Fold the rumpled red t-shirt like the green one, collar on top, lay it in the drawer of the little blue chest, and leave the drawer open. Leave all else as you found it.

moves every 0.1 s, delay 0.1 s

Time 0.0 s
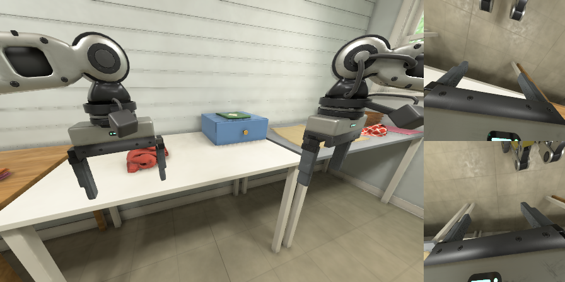C521 R559543316500600500411500455110e613506272 L460544309500600500411500455110e411502258 E473521

hold
E509510
E531536
E559568
E581594
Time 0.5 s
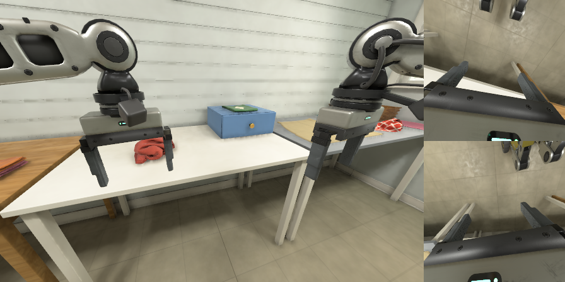C525 R564541312500600500408500461110e616504264 L465543312500600500408500461110e413500264 E477525

E587601
E575587
E549556
hold
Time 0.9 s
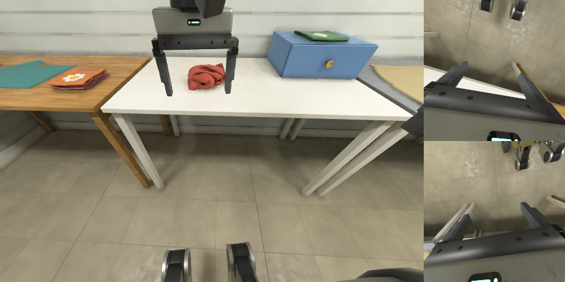C548 R589533289500600500400500495110e621496226 L496534322500600500400500495110e430492295 E497548

hold
hold
hold
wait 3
B505500499
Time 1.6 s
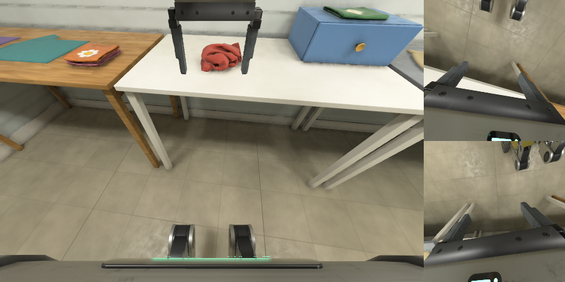C552 R592532285500600500400500501110e621495221 L501533323500600500400500501110e434491300 E500552

B515500497
B526500494
B536500492
B544500491
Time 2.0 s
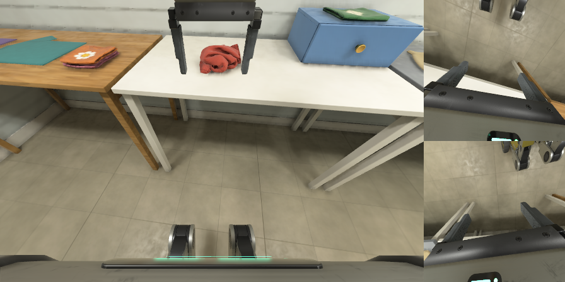C552 R592532285500600500400500501110e621495221 L501533323500600500400500501110e434491300 E500552

B552499489
B558499488
B563499487
B566499486
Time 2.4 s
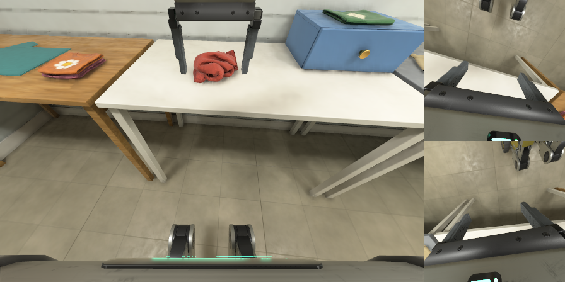C552 R592532285500600500400500501110e621495221 L501533323500600500400500501110e434491300 E500552

B567499485
B566499485
B564499486
B561500487
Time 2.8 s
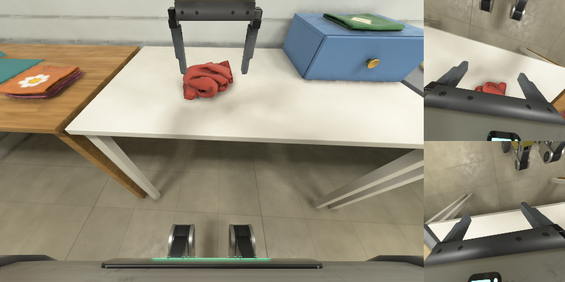C552 R592532285500600500400500501110e621495221 L501533323500600500400500501110e434491300 E500552

B556500488
B549499490
B541499492
B532500493
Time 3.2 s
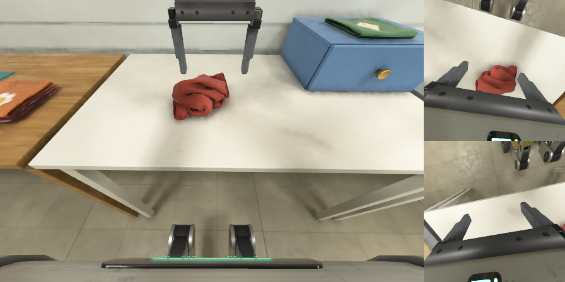C552 R592532284500600500400500501110e621495220 L501533323500600500400500501110e434491300 E500552

B522500495
B511500497
hold
hold
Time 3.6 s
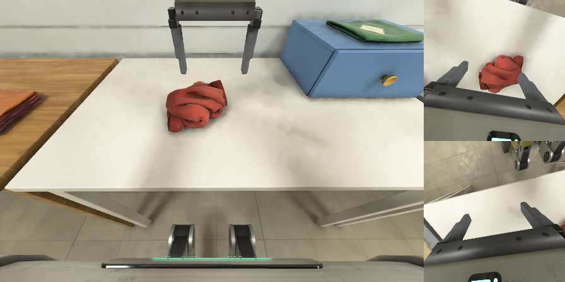C552 R592532284500600500400500501110e621495220 L501533323500600500400500501110e434491300 E500552

hold
hold
hold
R500498500 L500498500
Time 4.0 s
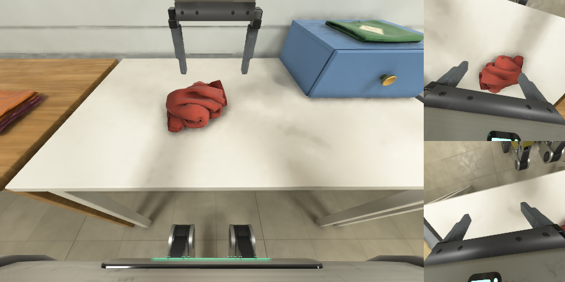C552 R592532285500600500400500501110e621495221 L501533323500600500400500501110e434491300 E500552

R500493500e500493500 L500493500e500493500
R500486500e500485500 L500486500e500485500
R500480500e500480500 L500480500e500480500
R500475500e499477500 L500475500e501478499
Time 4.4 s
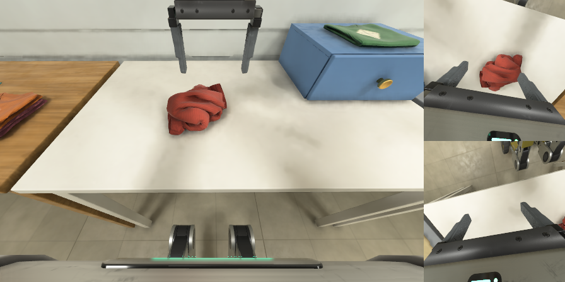C552 R592532285500600500400500501110e621496221 L501533323500600500400500501110e434492300 E500552

R500475500e499477500 L500475500e501478499
R500478500e500479500 L500478500e500479500
R500479500e500480500 L500479500e500479500
R500480500e500480500 L500480500e500480500
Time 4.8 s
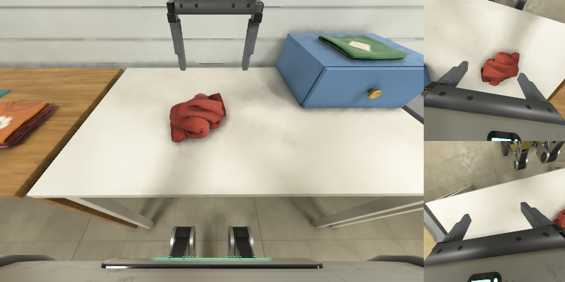C552 R592530285500600500400500501110e620495221 L501531323500600500400500501110e434492299 E500552

R500481500e500481500 L500481500e500481500
R500482500e501482500 L500482500e500481501
R500480500e500480500 L500480500e500480500
R500481500e500480500 L500481500e500480500
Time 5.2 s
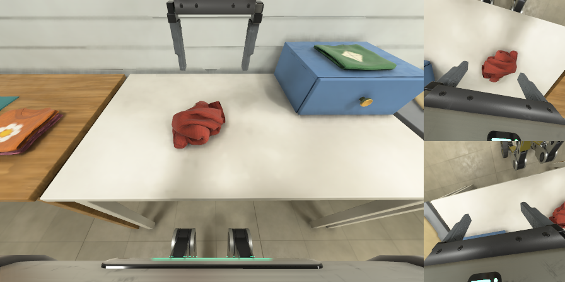C552 R592530284500600500400500501110e620495221 L501532323500600500400500501110e434492299 E500552

R500483500e501482500 L500483500e500481501
R500488500e502485500 L500488500e499484501
Re501492500
hold
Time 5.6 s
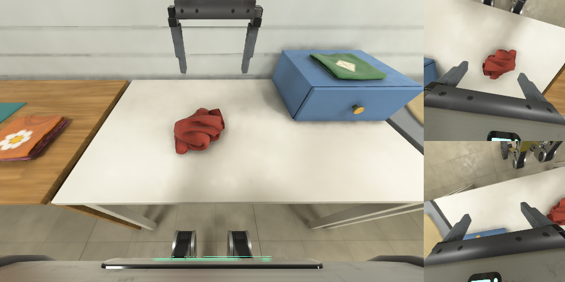C552 R592532284500600500400500501110e621495221 L501533323500600500400500501110e434492300 E500552

hold
hold
hold
L496507500500500500493
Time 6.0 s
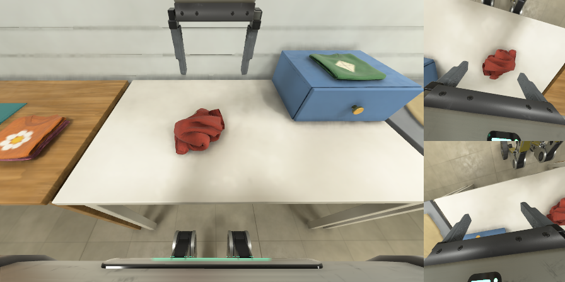C552 R592532284500600500400500501110e621495221 L501533323500600500400500501110e434491300 E500552

L491516501500500500486
L486524501
L483528501500500500494
L481533501
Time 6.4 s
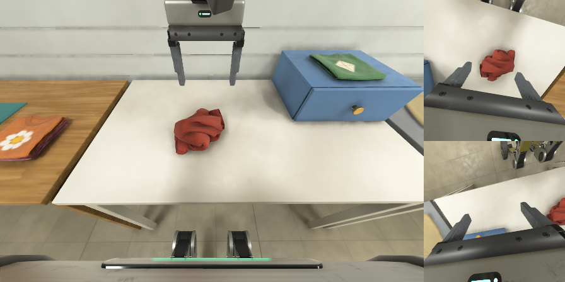C552 R592532284500600500400500501110e621495221 L496541324500600500400500501090e430494301 E500552

L479536501500500500493
L478538502e477516499
L477539502500500500493e478516498
L477540501e479518498
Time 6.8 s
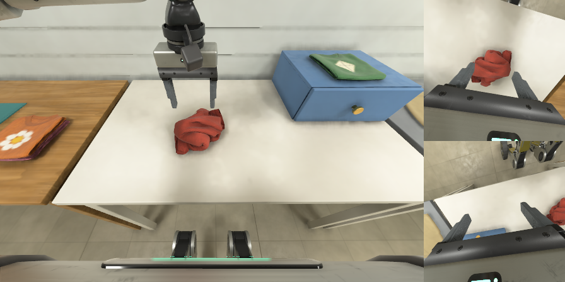C552 R592532284500600500400500501110e621495221 L487557325500600500400500500076e420502301 E500552

L477540501500500500494
L477539502
L478537502500500500493
L480533501
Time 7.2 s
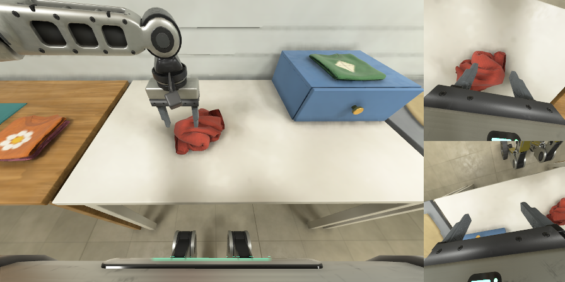C552 R592532284500600500400500501110e621495221 L477575325500600500400500501063e411510300 E500552

L483529501500500500493
L486525501
L488520501e494506497
L493511501e497501498
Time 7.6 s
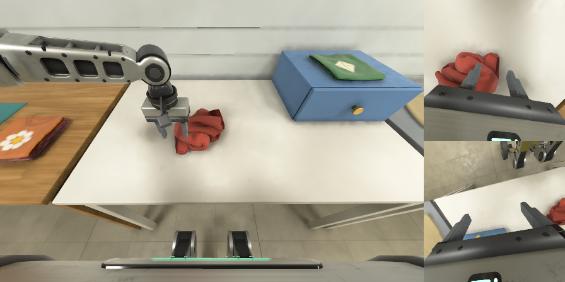C552 R592532284500600500400500501110e621495221 L470587325500600500400500500056e405517298 E500552

Le500501500
hold
hold
hold
R498500501500500501500
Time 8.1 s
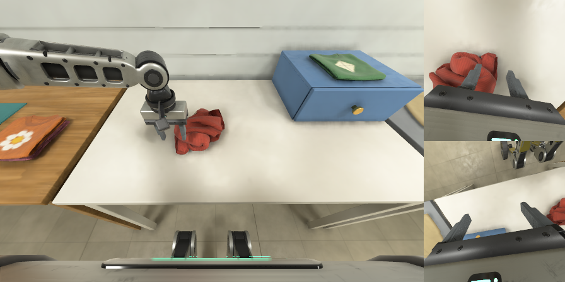C552 R592532284500600500400500501110e621495221 L469589326500600500400500501056e404518298 E500552

R495502503501500504500
R489503505502501509500
R483503508502502514500e504509502
R478503511503503518500e505511502
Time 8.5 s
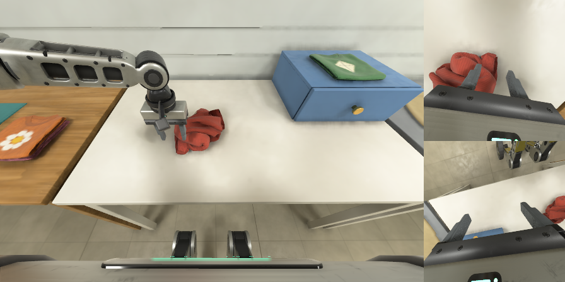C552 R590533286493600501400493501110e622497221 L469589326500600500400500501056e404518298 E500552

R472501514503503522500e507515505
R466497516503504527500e508518509
R461492519502506531500e509522510
R459484522501507535500e510526512
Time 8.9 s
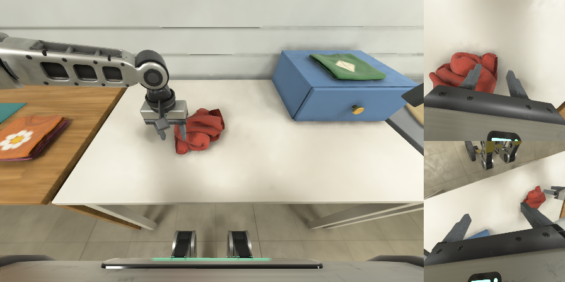C552 R578533291462592507408461505110e625503224 L469589326500600500400500501056e404518298 E500552

R459476524500508539500e509528513
R462467527497509542500
R466459531493510545500
R473453536489511547500
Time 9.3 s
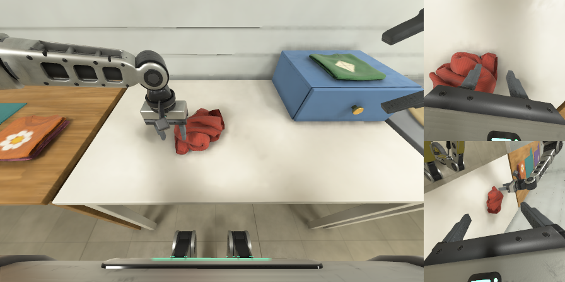C552 R560523302419557514445418515110e628515230 L469589326500600500400500500056e404518298 E500552

R482450540484512548500
R491452546479511549500e499531529
R499458554474510548500e496530534
R503469562468508546500e492528537
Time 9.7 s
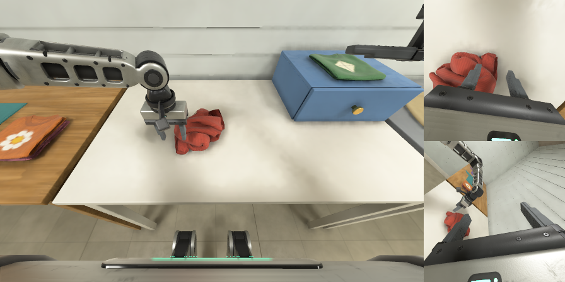C552 R552503319403494524515410540110e629529242 L469589326500600500400500501056e404518298 E500552

R502483567462506544500e488525540
R498501571457504541500e485523539
R488520572453501537500e481520541
R473538569450498532500e477516543
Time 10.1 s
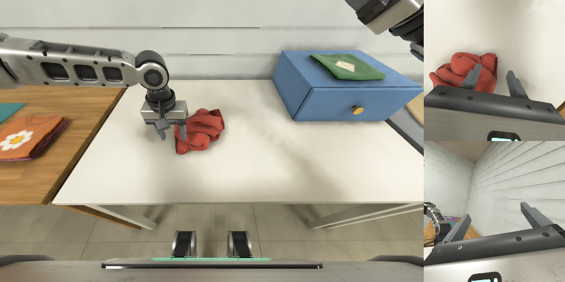C552 R552494348425455548563470571110e624540259 L469589326500600500400500501056e404518298 E500552

R456553560447495526500
R442566547445492520500
R434573533444491514500e468503540
R434576521444493510500e467497538
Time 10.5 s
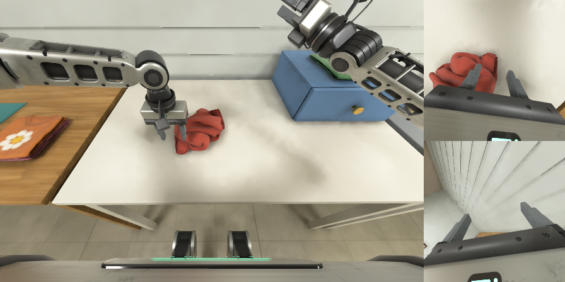C552 R535516374436476573554554565110e613545278 L469589326500600500400500501056e404518298 E500552

R442575511443496507500e467490535
R457569506444502504500e468485531
R471561501446507501500e469480527
R482553496449511499500e469478524
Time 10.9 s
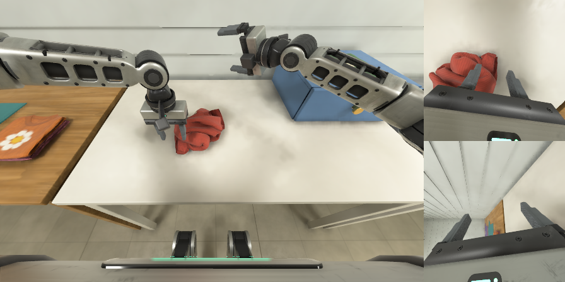C552 R510547380432529567541591503110e599542293 L469589326500600500400500500056e404518298 E500552

R490542491453514496500e471473520
R495532486458516494500e470473518
R499522484463518492500e473474513
R503515482468518491500e474475511 Le500502500
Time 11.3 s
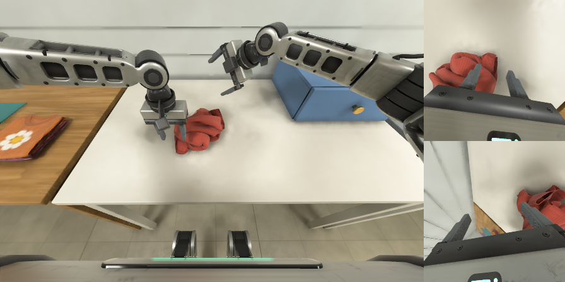C552 R504567377445572542537567435110e586532302 L469589326500600500400500501056e404518298 E500552

R505508482472517491500e476477508
R506500483476516491500e477477506
R506497484480515491500e480481504 L500500499
R506494486484514492500e484483502
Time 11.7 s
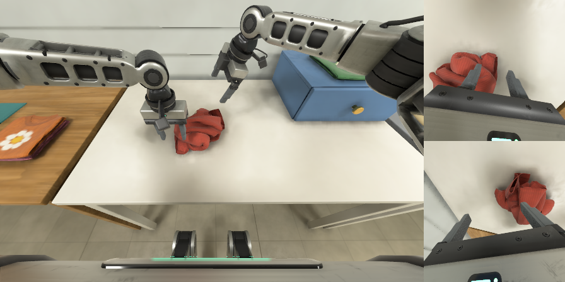C552 R506570369464591518521527406110e575521306 L469588326500600500400500501056e404518298 E500552

R505493488487512493500e486486501
R504493491489510494500e487489500
R503494493492508495500e489490500
R502495495495505496500
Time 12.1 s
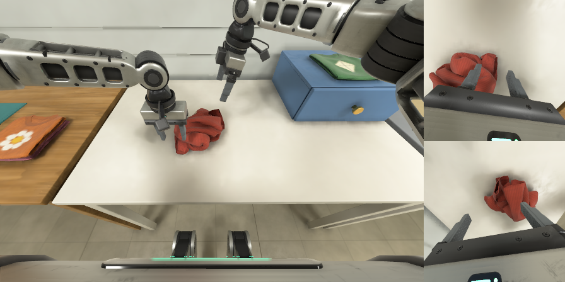C552 R508568364476597504505505400110e569515307 L469589326500600500400500500056e404518298 E500552

R502497497497503498500
hold
hold
hold
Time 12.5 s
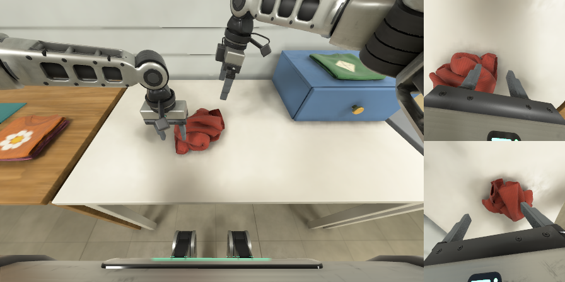C552 R509566362479598500499500400110e567513307 L469588326500600500400500501056e404518298 E500552

R499505501500500500484 L500505500
R497510501500500500467 L500510500
R496515502 L500515500
R496517502500500500484 L500517500
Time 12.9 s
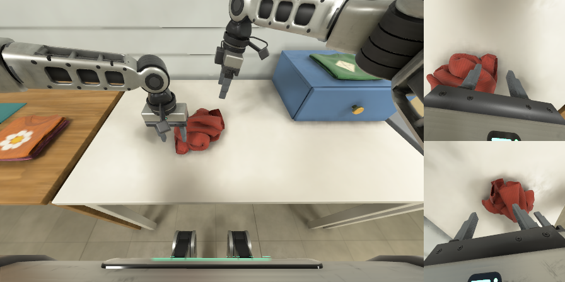C552 R508569362479598500499500400077e566514307 L469591326500600500400500500056e404519298 E500552

R496519502 L500518500
R496521503501500500484 L500518500e502506502
R496522503 L500517501e502505502
R495522502500500500483 L500515500e503506502
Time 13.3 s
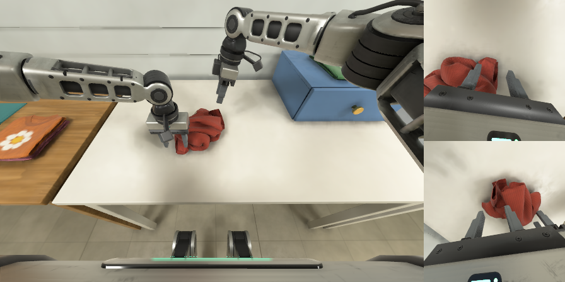C552 R506578364479598500499500400045e564519308 L469600326500600500400500501056e405523299 E500552

R496521502 L500512500
R496519502 L500508500
R497516501 L500506500
R498516499 L500506500
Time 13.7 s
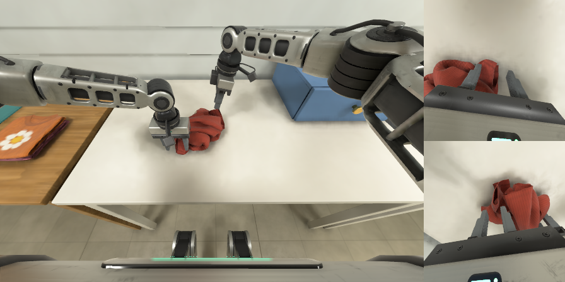C552 R504586364479598500499500400028e561524309 L469604326500600500400500501056e406525299 E500552

R498514500e497504500 L500505500
R497514500 L500505500
R498512500 L500505500
R499510500 L500504500
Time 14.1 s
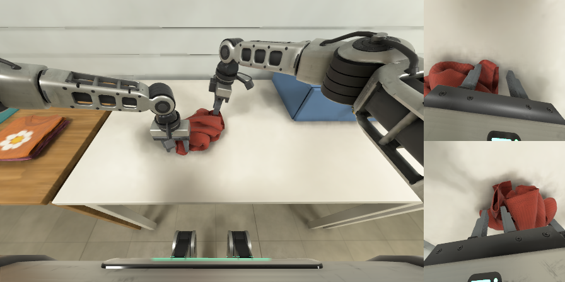C552 R503593364479598500499500400028e560527309 L469606326500600500400500501056e406526300 E500552

hold
hold
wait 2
R501502500 L499503499499500501492
R501504500 L500502500499500501484
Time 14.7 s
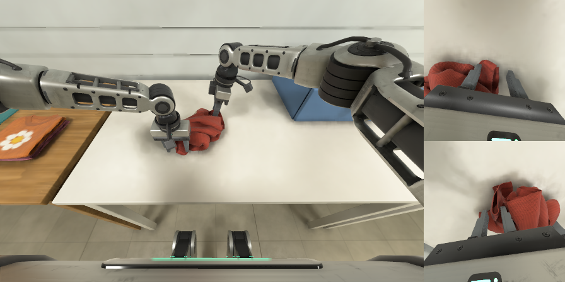C552 R503595364479598500499500400028e560528309 L469606326501600500400501501056e406526300 E500552

R502504500 L500502500
R502503500
R501502500
hold
